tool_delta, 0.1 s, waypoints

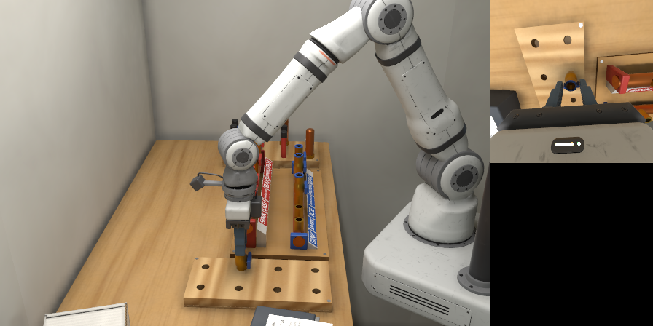R -23 663 973, 0 100 0, 8 0 100, 33. Base. Camera 749, -1 43 90, 100 2 0

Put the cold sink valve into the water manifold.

R500500509500501499492 B499500500
